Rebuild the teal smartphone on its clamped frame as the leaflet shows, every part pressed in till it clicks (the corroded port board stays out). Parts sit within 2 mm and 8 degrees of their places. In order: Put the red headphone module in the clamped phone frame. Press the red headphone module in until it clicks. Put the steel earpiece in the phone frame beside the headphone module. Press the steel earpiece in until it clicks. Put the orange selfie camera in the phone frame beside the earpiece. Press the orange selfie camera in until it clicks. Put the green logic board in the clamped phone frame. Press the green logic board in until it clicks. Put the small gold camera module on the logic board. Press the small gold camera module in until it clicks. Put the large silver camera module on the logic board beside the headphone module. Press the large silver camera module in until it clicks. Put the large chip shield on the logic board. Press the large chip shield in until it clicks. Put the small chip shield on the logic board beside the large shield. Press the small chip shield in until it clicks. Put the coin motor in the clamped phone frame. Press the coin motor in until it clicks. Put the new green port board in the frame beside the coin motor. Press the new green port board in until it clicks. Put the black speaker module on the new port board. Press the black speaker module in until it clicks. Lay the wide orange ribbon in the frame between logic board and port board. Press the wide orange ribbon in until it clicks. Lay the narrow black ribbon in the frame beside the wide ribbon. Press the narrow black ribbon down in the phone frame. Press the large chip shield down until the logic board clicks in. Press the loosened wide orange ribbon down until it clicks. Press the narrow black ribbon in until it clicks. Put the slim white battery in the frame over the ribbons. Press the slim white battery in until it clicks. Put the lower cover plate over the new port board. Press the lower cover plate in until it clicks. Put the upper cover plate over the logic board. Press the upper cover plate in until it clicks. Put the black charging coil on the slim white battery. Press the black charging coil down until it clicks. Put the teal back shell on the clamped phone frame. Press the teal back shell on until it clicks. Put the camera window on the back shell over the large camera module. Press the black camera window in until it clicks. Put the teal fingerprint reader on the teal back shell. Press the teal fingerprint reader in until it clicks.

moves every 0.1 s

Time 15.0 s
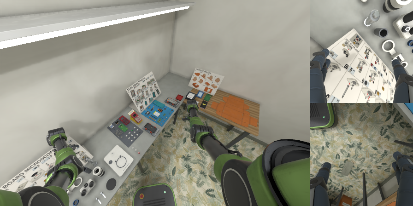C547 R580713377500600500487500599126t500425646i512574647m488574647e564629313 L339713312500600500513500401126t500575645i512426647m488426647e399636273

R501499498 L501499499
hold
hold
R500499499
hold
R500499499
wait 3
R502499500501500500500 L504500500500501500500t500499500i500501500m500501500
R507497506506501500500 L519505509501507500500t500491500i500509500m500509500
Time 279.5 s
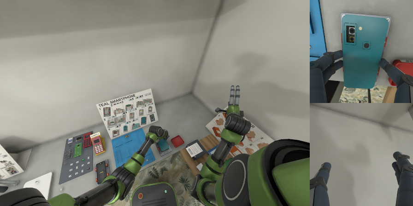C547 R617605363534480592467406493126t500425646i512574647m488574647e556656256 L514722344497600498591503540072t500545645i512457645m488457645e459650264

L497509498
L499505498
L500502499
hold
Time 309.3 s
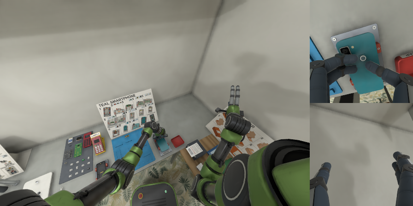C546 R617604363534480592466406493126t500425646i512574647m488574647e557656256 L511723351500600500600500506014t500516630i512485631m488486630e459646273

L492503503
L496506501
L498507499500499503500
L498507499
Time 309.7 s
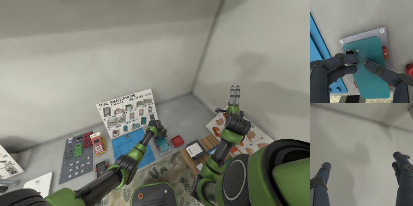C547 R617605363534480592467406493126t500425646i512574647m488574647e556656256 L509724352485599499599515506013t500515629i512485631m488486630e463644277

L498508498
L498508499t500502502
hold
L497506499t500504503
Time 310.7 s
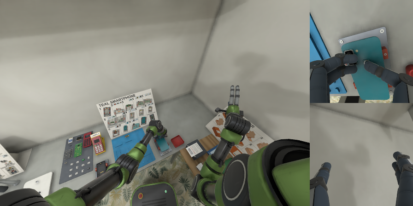C546 R617604364534480592467406493126t500425646i512574647m488574647e556656257 L509724353484599499599516507012t500515629i512485631m488486630e463643278

L498478495t500522504i500488500m500487500
L499475492t500525504i500480505m500479505
L499471486t500516505i500481508m500481508
L499465482t500506504
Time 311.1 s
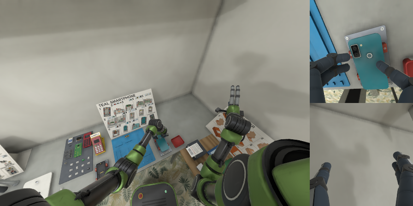C547 R617604363534480592467406493126t500425646i512574647m488574647e557656256 L509717350484599499598516507055t500540636i512468635m488467635e461646273

L498462480t500499502
L498462480
L498468483
L498475487
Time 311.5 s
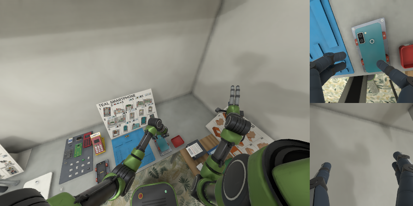C546 R617604363534480592467406493126t500425646i512574647m488574647e557656256 L508704344484599499599516507060t500539638i512462639m488462638e459649267

L499485492
hold
hold
hold
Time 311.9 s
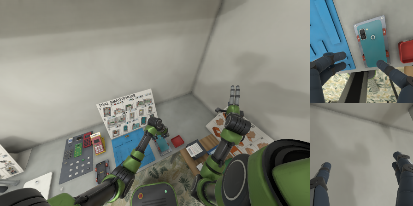C547 R617604363534480592467406493126t500425646i512574647m488574647e557656256 L508701342484599499598516507060t500539638i512462639m488462638e459649265

hold
L499499499
hold
hold
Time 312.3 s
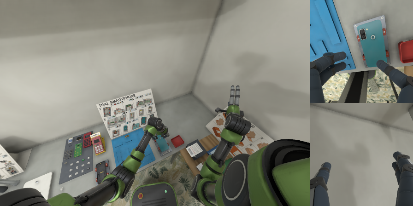C547 R617604363534480592467406493126t500425646i512574647m488574647e557656256 L508701342484599499598516507060t500539638i512462639m488462638e459649265

hold
hold
hold
hold
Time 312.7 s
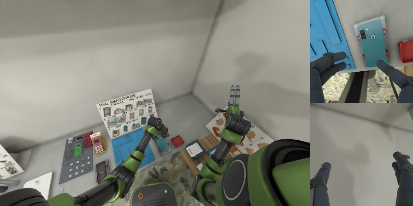C547 R617604363534480592467406493126t500425646i512574647m488574647e557656256 L508701342484599499598516507060t500539638i512462639m488462638e459649265

done
